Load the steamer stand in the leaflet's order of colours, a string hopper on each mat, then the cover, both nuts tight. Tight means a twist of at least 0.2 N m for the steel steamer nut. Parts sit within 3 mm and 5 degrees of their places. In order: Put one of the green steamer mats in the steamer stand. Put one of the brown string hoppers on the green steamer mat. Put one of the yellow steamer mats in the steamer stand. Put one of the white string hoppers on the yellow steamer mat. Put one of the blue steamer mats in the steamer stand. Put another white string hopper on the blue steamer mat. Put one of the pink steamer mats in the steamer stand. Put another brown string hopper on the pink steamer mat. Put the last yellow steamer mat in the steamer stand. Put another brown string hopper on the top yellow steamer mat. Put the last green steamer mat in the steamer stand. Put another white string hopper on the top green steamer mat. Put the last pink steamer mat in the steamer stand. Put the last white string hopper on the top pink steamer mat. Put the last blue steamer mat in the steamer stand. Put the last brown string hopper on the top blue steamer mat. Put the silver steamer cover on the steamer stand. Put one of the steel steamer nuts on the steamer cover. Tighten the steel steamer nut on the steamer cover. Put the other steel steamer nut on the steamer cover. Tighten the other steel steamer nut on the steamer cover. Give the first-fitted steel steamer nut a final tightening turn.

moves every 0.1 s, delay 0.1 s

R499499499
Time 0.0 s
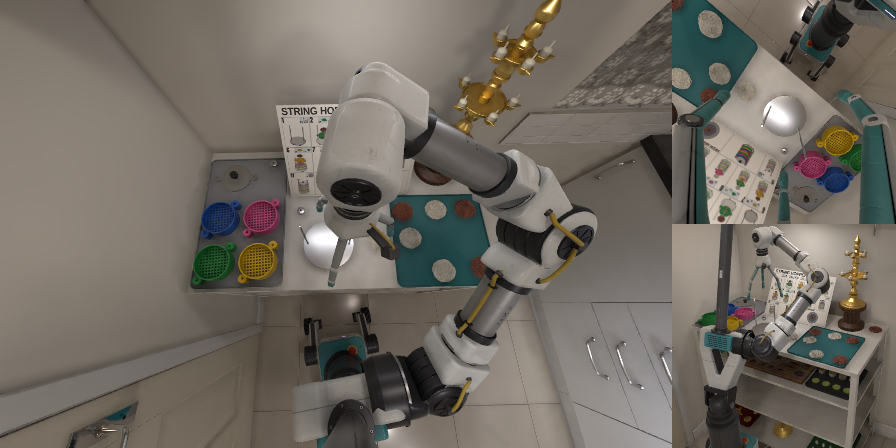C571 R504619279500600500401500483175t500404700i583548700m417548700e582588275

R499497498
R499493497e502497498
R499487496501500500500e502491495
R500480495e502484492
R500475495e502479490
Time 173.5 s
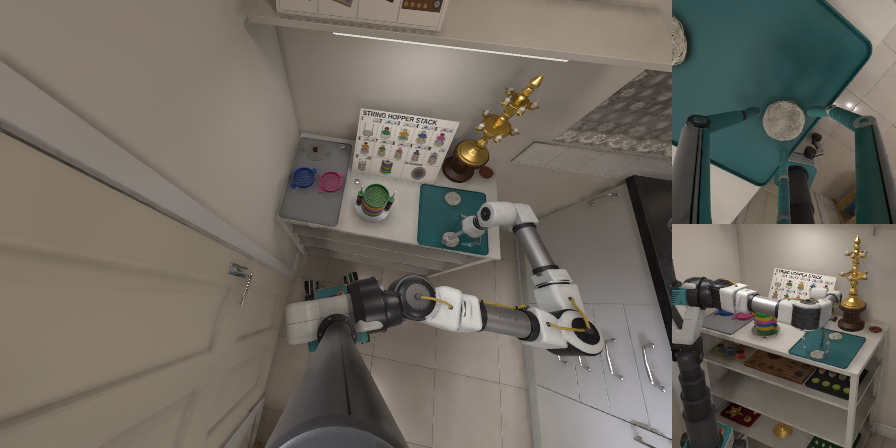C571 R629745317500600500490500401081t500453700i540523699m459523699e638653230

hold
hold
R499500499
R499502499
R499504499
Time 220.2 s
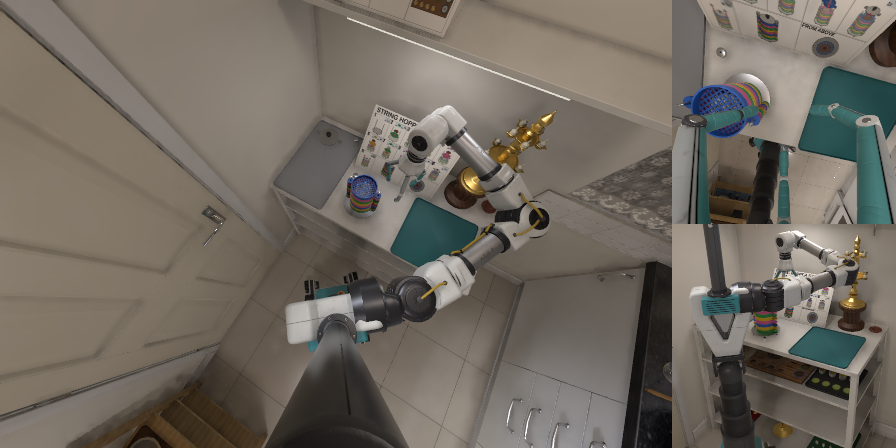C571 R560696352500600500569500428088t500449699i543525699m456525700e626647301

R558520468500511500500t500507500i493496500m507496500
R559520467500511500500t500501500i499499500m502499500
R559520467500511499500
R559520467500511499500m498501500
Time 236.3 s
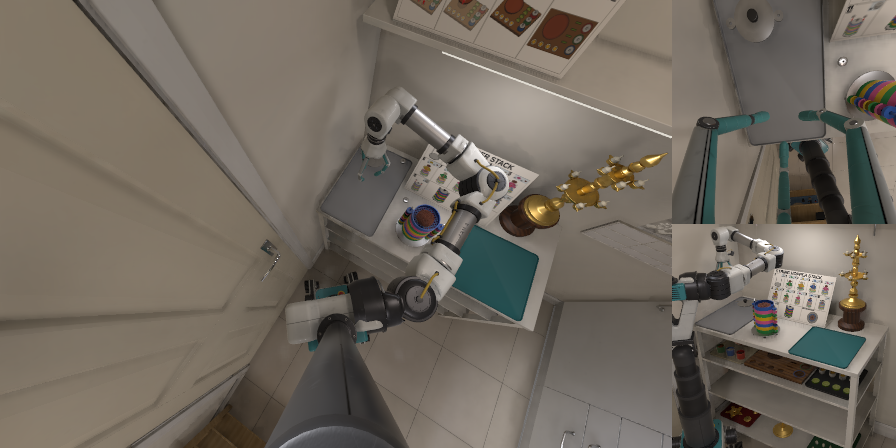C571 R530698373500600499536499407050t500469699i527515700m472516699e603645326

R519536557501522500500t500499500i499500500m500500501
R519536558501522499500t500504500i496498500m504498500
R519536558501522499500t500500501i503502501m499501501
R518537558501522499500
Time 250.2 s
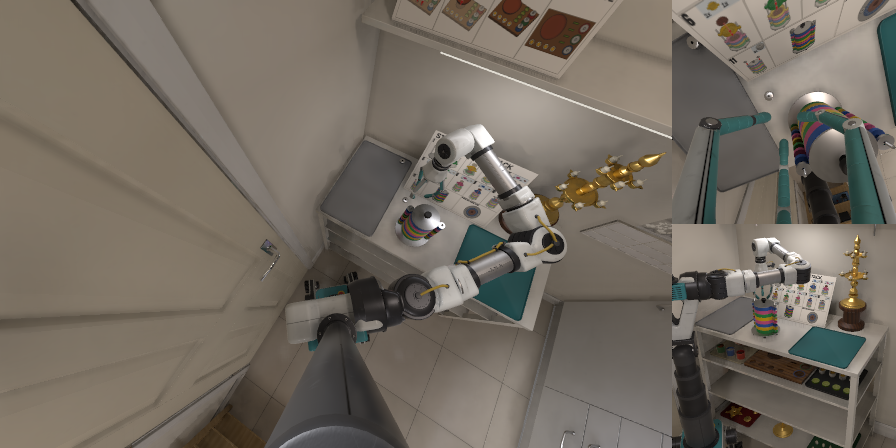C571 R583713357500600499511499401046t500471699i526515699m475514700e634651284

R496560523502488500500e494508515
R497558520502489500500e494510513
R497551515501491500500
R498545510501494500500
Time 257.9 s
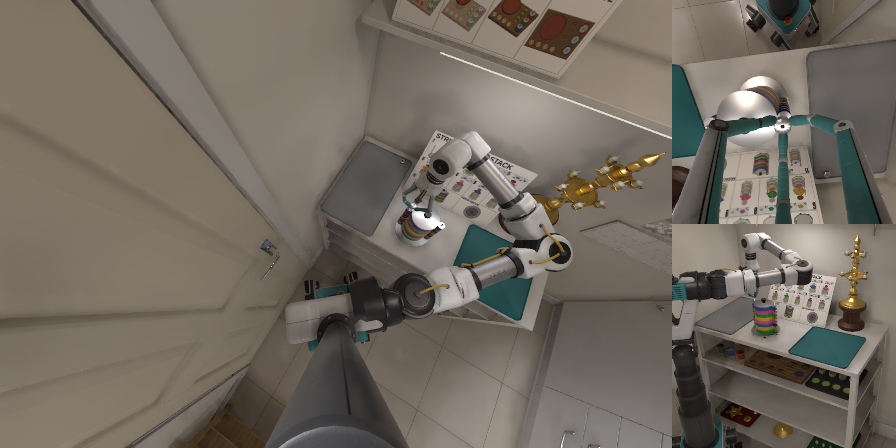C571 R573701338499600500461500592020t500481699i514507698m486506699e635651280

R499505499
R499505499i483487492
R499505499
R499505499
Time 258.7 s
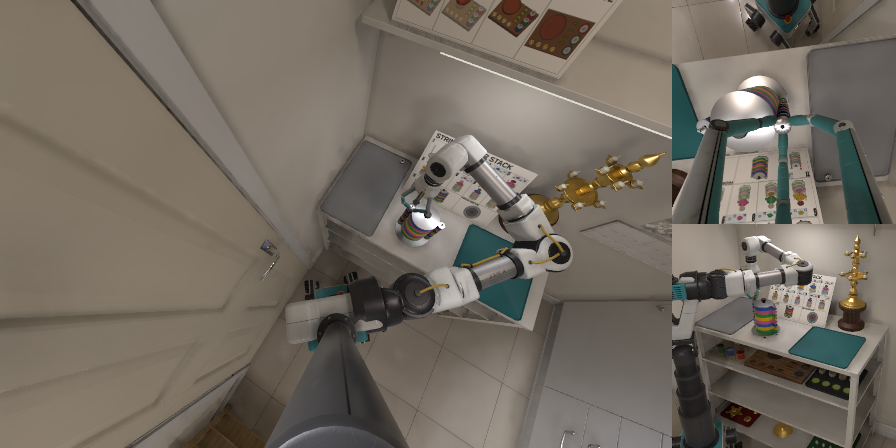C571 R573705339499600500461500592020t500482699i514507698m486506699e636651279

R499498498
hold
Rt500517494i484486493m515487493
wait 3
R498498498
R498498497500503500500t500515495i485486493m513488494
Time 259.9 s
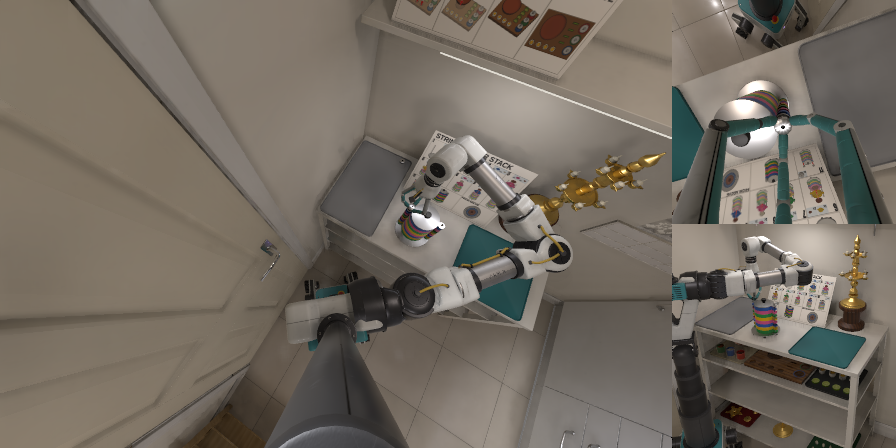C571 R572705338500600500488500599021t500482699i514507698m486507699e636651279

R498498497500571500500
R498498497500572500500
R498498498500573500500
R497498498500573500500
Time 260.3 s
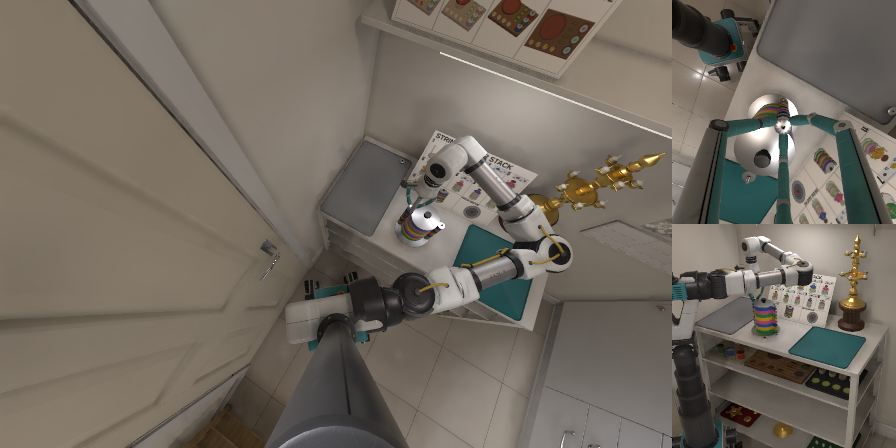C571 R573705338500600500562500579021t500482699i514507699m486507699e635651279

R497498498500573500500
R497498498500573500500
R497498498500573500500
R497498499500573500500
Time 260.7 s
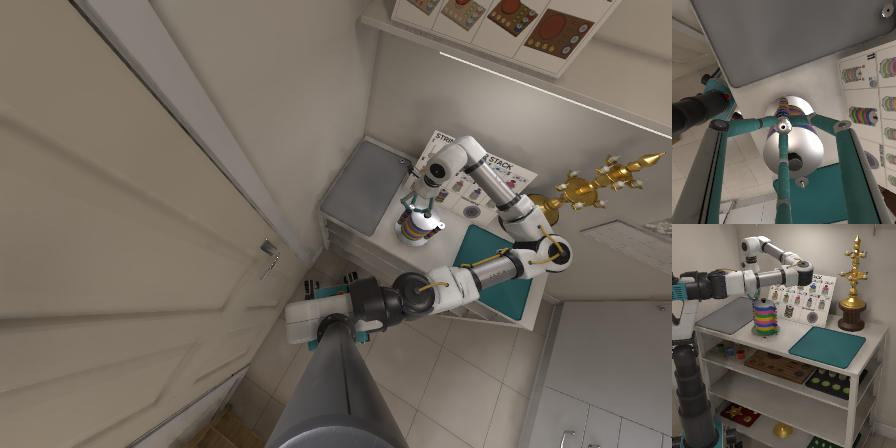C571 R572705338500600500600500509021t500482699i515507699m486507699e635651279

R497498499501573500500
R497498499501573500500
R497498500501573500500
R497498500500573500500
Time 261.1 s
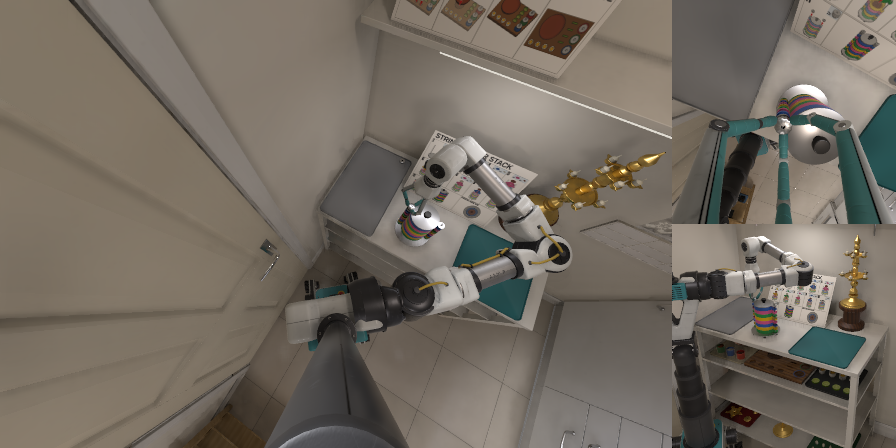C571 R572705338500600500576500434021t500482699i515507699m486507699e635652279

R497498500500573500500
R498498500500573500500
R498498500500573500500
R498498500500573500500
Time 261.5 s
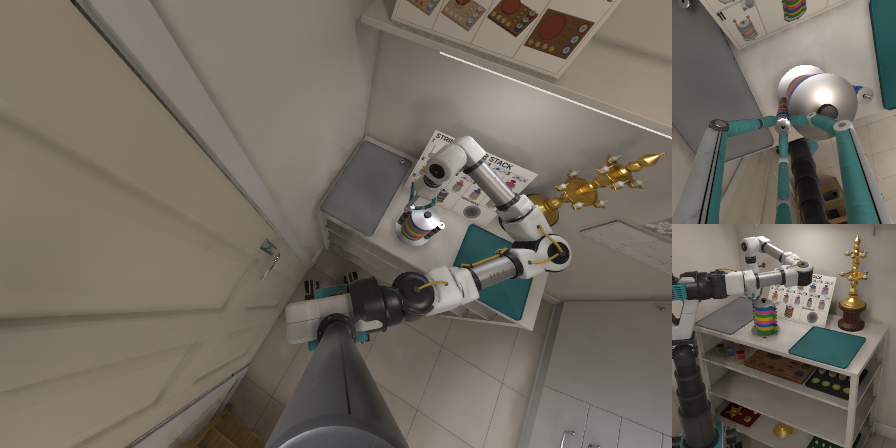C571 R572705338500600500505500400021t500482699i515507699m486507699e635652280

R498498501500573500500i486488494m511488495
R499498500500573499500
R499498500500573499500
R499498500500573499500
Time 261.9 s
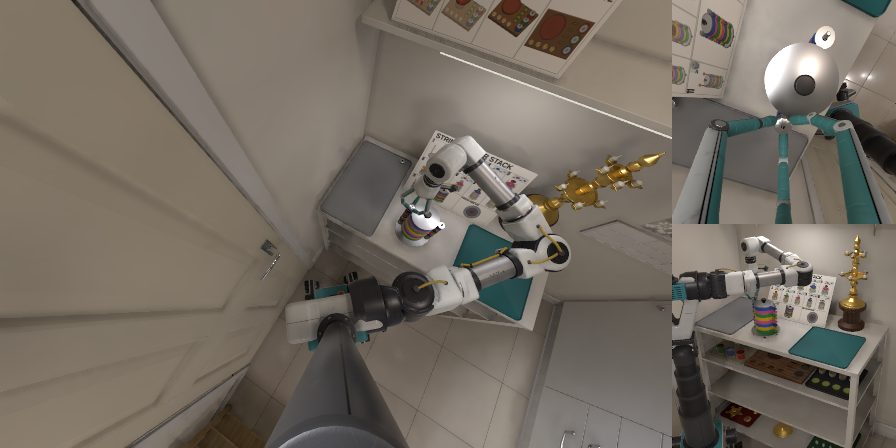C571 R572705338500600499431500428021t500482699i515507699m486507699e635652280

R500498500500573500500
R500498499501573500500
R500498499500573500500
R500498499500569500500
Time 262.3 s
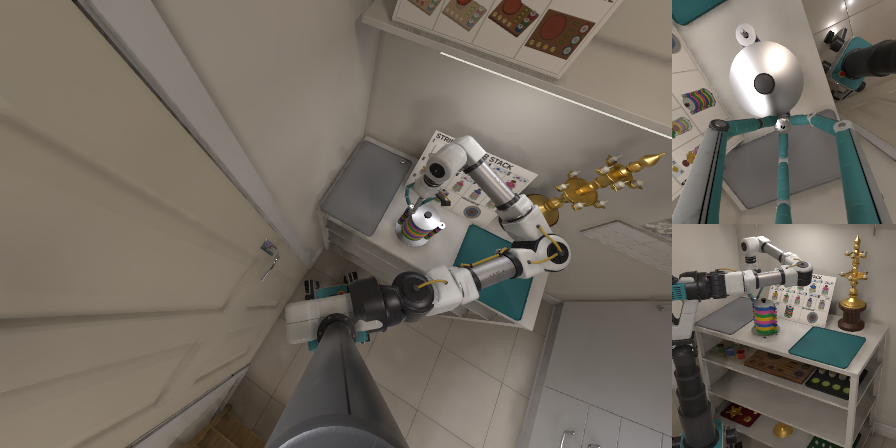C571 R572705338500600500400500501021t500482699i515507699m486507699e636652280

R500498498500550500500e502496496
hold
hold
R499498498
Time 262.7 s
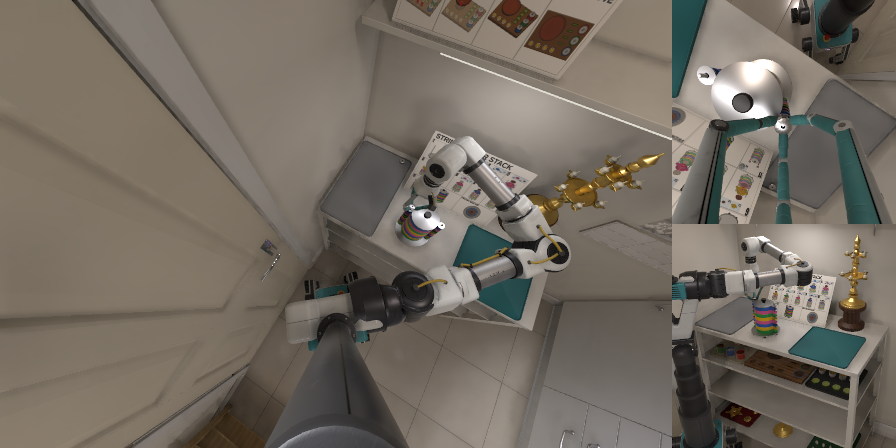C571 R573706338500600500414500551021t500482699i515507699m486507699e636652279

R499498498500501500500
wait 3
Rt500507498i493494497m505494498
R500497497500496500500t500499500i500500501m501500500
R500497497500477500500i501500500m499500500
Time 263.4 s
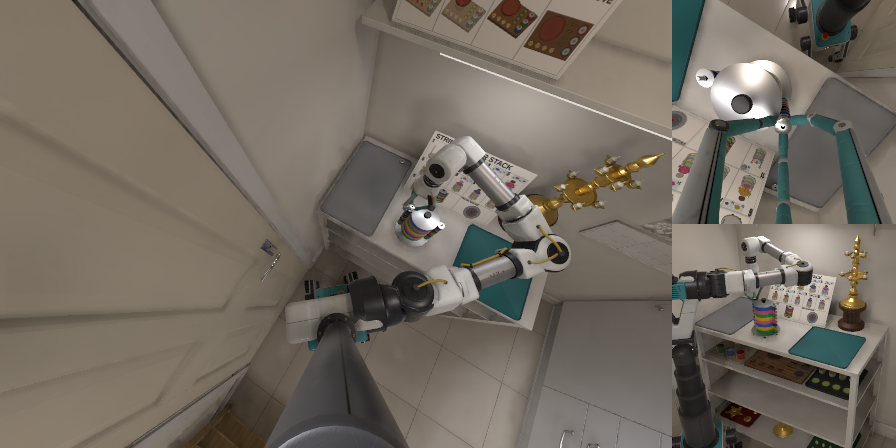C571 R572706338500600500415500552021t500482699i515507699m486507699e636652279

R500497497500456500500t500498500i501500500m499500500
R499498498500439500500t500498500i502500499m499500499
R499498499500431500500m499501499
R498499499500428499500
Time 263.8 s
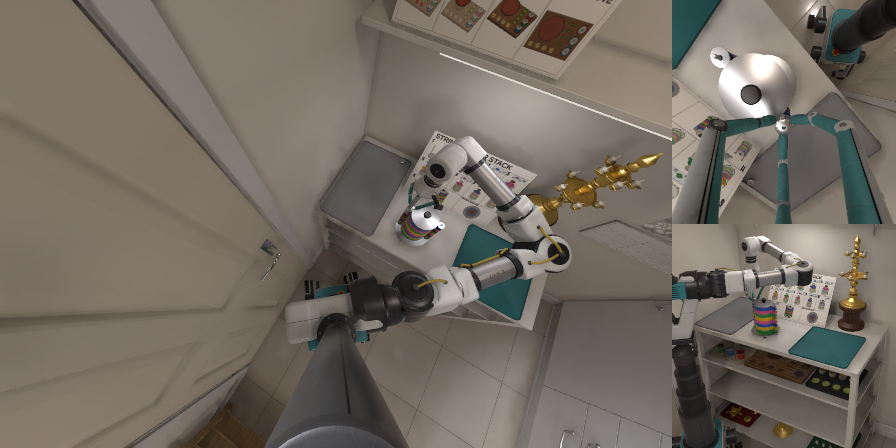C571 R573705338500600500401500517026t500480699i516508699m483508700e636652279

R498499499500427499500
R498499499500427500500
R498499499500427500500i501501500m498502500
R499498499500427500500t500499500i502502500
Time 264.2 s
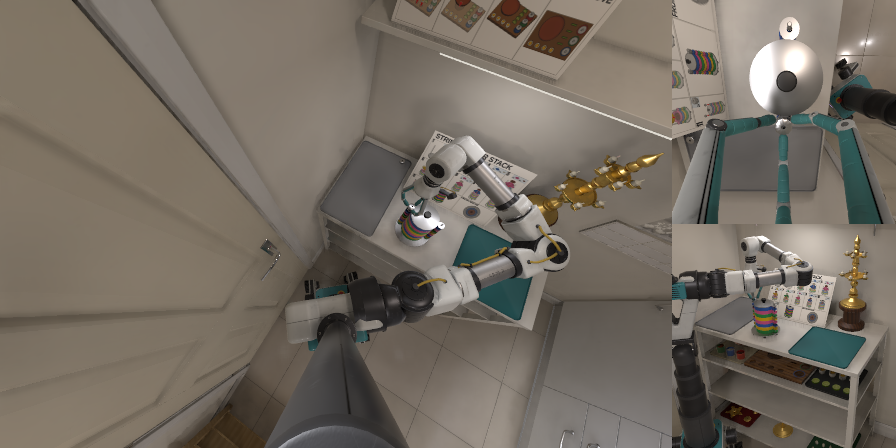C571 R573706338500600500414500449028t500479699i518509699m482509699e636653280

R499498499501427500500i501502501
R499498499500426500500i501501501
R499499498500426500500
R499499498500427500500
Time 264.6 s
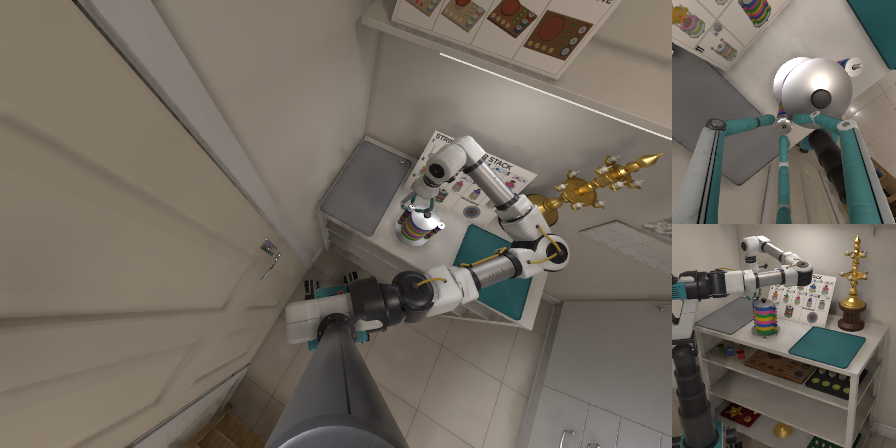C571 R573705338500600500488500401032t500478699i519511700m480511699e636653280

R499499499500427500500
R499498499500427500500
R498499499500427500500
R498499499500427500500
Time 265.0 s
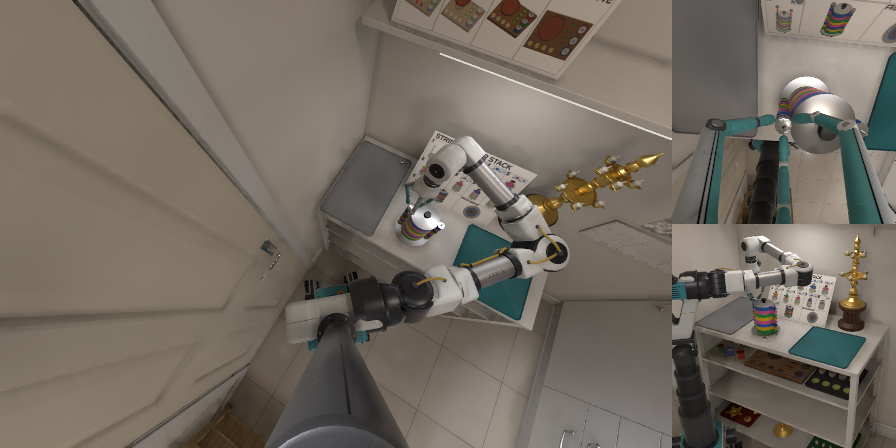C571 R573705338500600500565500424032t500478699i520511700m480511699e635653280

R499499499500427500500
R499498499500427501500
R499498499500427501500
R499499498500427500500
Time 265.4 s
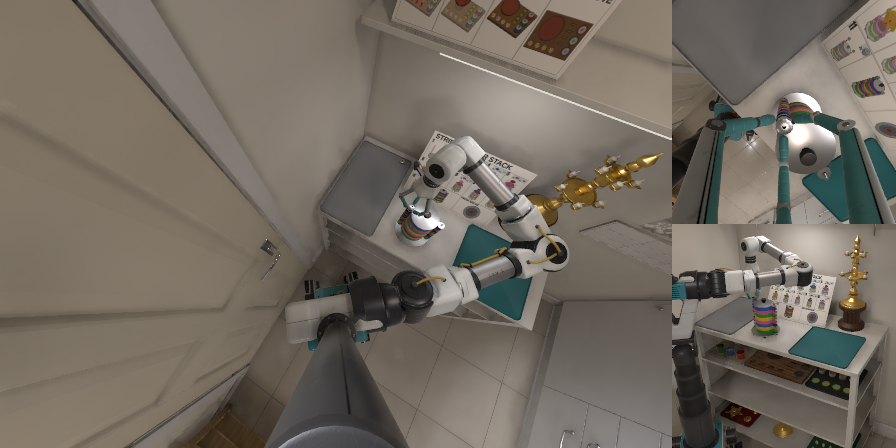C571 R573705338500600500600500495032t500478699i520511700m480511699e636653280

R499499498500426500500
R499499499500426500500
R499498499500427500500
R499499499500427500500
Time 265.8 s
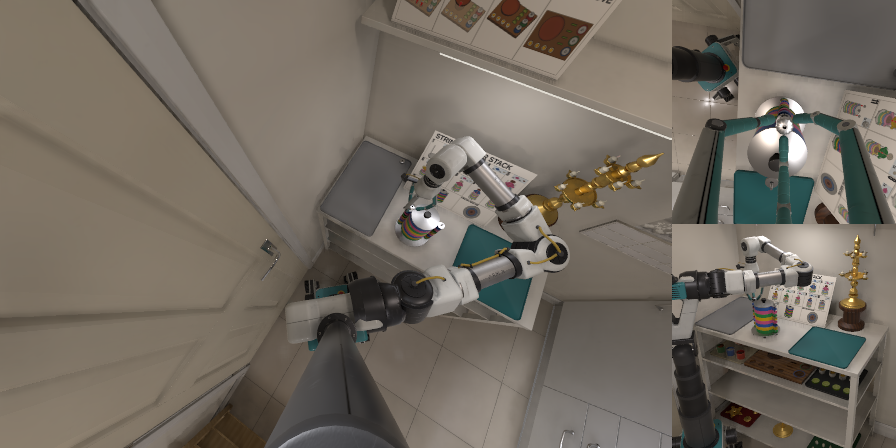C571 R573706338500600500572500570032t500478699i520511700m480511699e636653280

R498499499500427500500
R498499499500427500500
R498498499500430500500
R499498499500449500500
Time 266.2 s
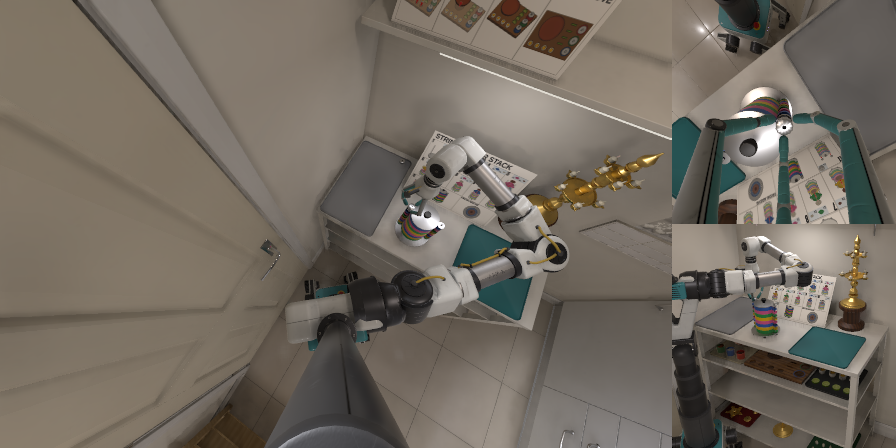C571 R573706338500600500498500600032t500478699i520511700m480511699e636653280

hold
hold
Rt500502501i497499500m502500501
R499499499500499500500t500504501i495498500m504498501
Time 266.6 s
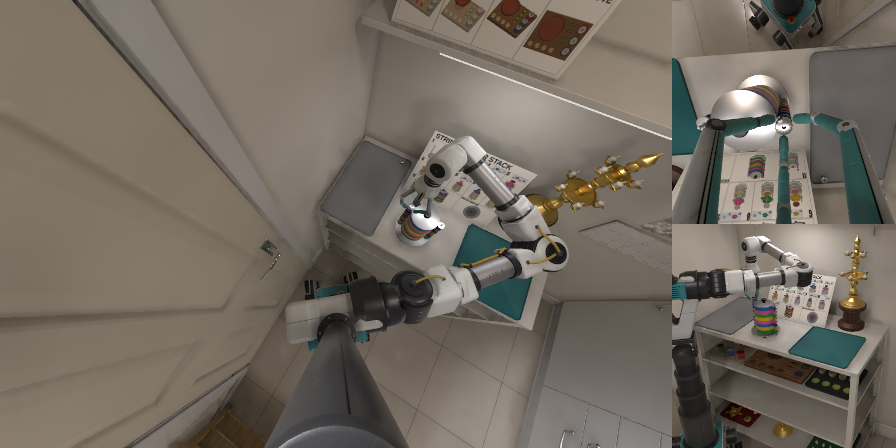C571 R573705338500600500456500590032t500478699i520511700m480511699e636653280

Rt500505500i496498500m504498500
Ri496498499m504498499
R499499498500504500500i499499500m502499500
R499499498500523500500i498499500e503495494
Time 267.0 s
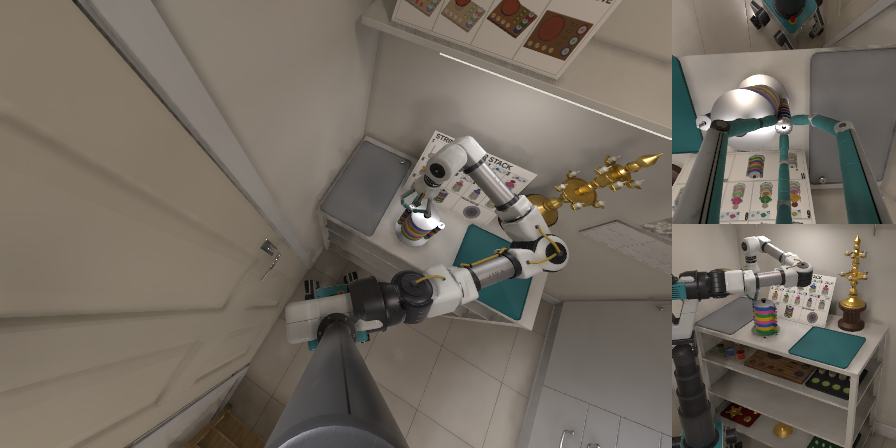C571 R573705338500600500455500589024t500482700i516509700m484509700e636653280

R499499498500544500500
R499498499500561500500m502498499
R499499499500569500500i497499499
R499499499500572500500m502496499
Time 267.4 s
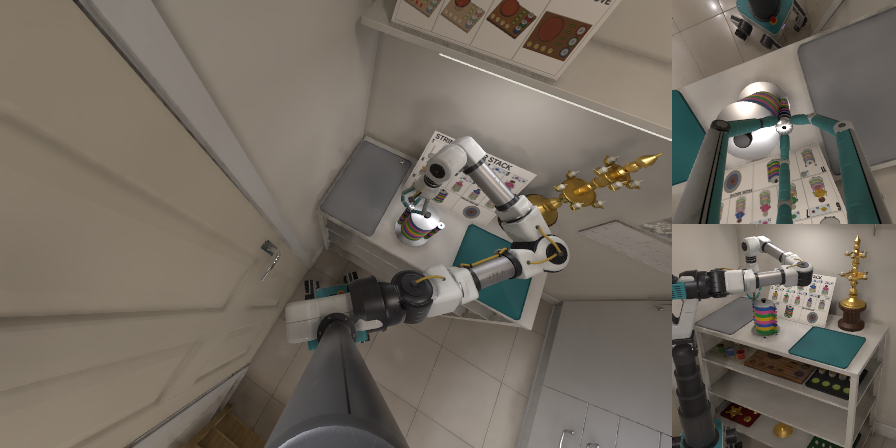C571 R573706338499600500492500600024t500483700i516509700m484511700e636653280

R498498499500573500500t500502500i497499499
R498498499500573499500
R499498499500573499500i496500499m503497499
R499499498500573500500t500502499i495500498
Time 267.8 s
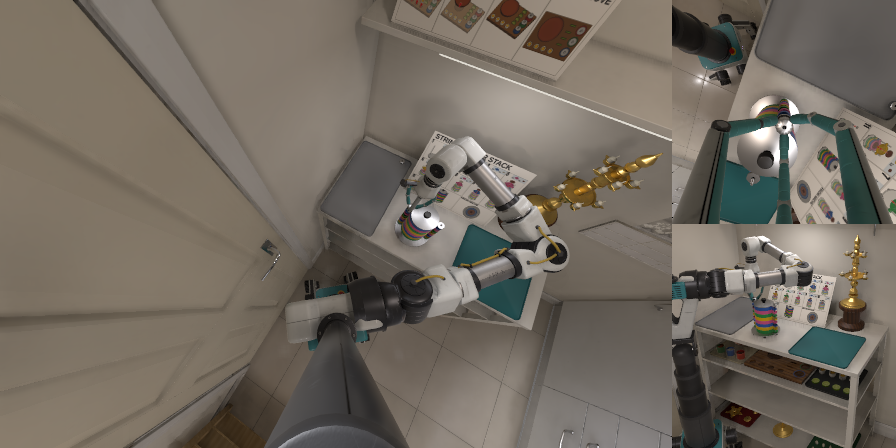C571 R573706338499600500566500575023t500483700i517508700m484509700e636653280

R499499498500574500500
R499498498500574500500
R499498498500573500500i494501499m503497499
R499498499500573499500
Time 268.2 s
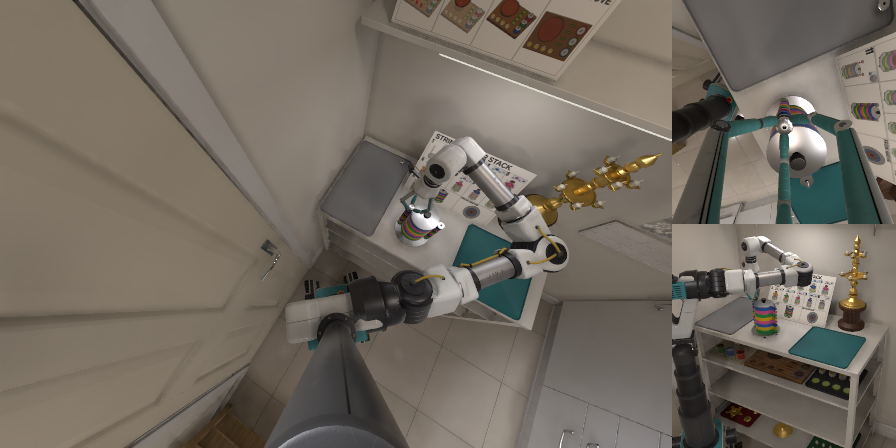C571 R573706338500600500600500503023t500483699i517508699m485509700e636653280

R499498498500573499500i493501499m503496499
R498498498500573499500
R498499499500573500500
R498499499500573500500i495497499
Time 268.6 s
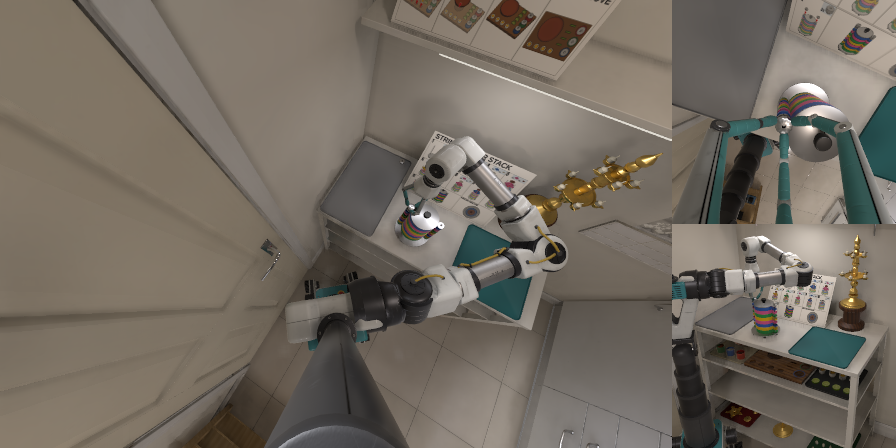C571 R573706338500600500571500429023t500482700i514511700m485509700e635654280

R499498499500574500500t500504499
R499498499500574500500i496497498
R499499499500574499500i496497498
R499499499500573499500i496496498m503497498
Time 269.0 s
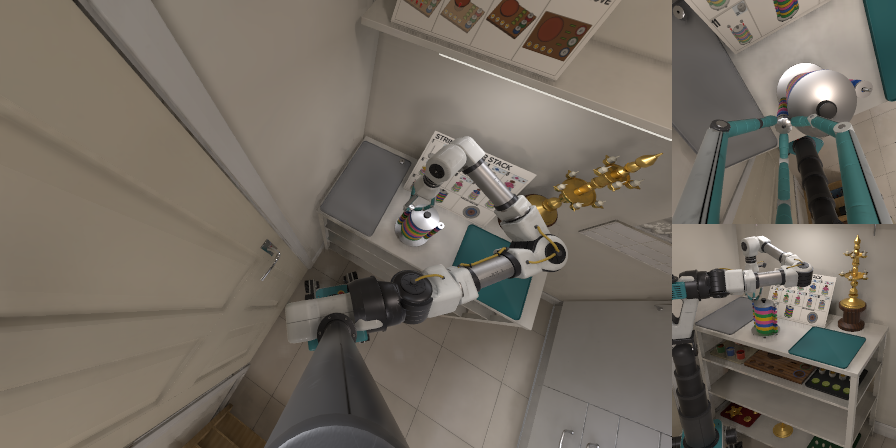C571 R572706338500600500496500400022t500482700i514510700m485508700e635654280

R499498499500573499500
R499498499500573500500t500505499i497496499
R499498499500573500500i497496499
R499498499500573500500
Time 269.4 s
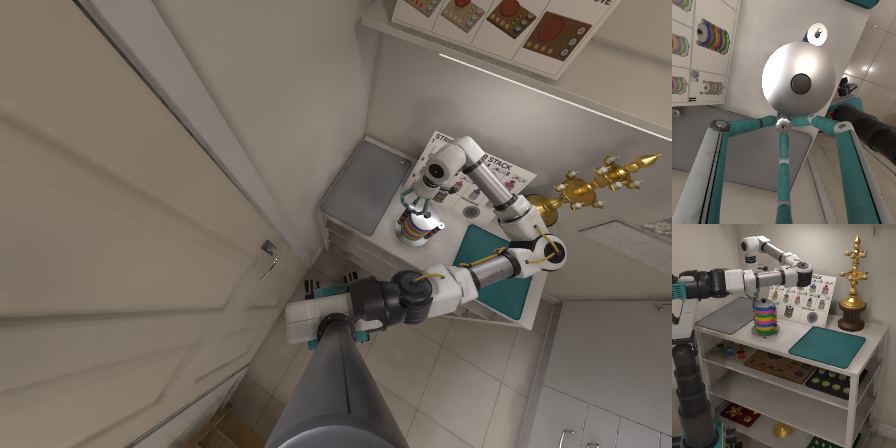C571 R572706338500600500425500434022t500482700i514510699m485509699e635654280

R499498498500573500500i497495499
R499498498500574500500t500505499
R499498498500570500500
R499498498500551500500
